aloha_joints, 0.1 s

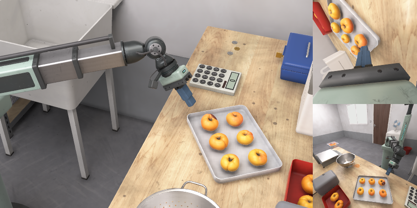R joints -27 99 103 125 -25 -67 -50, 829 298 87, 63 -11 -77, -76 13 -64, 0. Camera 1088 -752 1004, -26 71 -65, 94 35 1
[-0.467, 1.729, 0.103, 0.125, -0.432, -1.175, -0.874, 0.00]

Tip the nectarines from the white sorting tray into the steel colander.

[-0.466, 1.726, 0.103, 0.125, -0.431, -1.173, -0.874, 0.00]
